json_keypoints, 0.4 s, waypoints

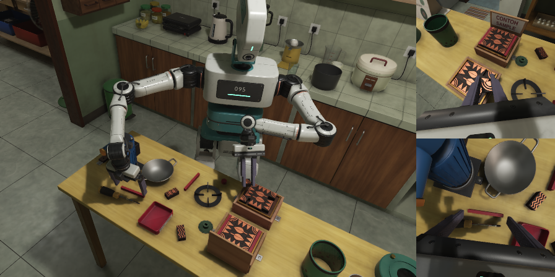R 466 -435 55, -17 5 -98, 29 96 0, 128. L 451 71 143, 56 12 -82, 21 -98 0, 29. Base. Camera 1266 -99 1056, -76 -1 -65, -8 99 7
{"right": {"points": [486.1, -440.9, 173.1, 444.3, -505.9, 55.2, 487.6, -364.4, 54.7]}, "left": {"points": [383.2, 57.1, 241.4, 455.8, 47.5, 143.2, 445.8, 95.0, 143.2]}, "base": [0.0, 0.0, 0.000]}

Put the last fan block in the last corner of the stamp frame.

{"right": {"points": [486.1, -440.9, 173.5, 444.3, -505.8, 55.6, 487.7, -364.3, 55.2]}, "left": {"points": [448.1, 76.2, 240.0, 509.3, 109.6, 141.8, 497.0, 125.9, 141.8]}}
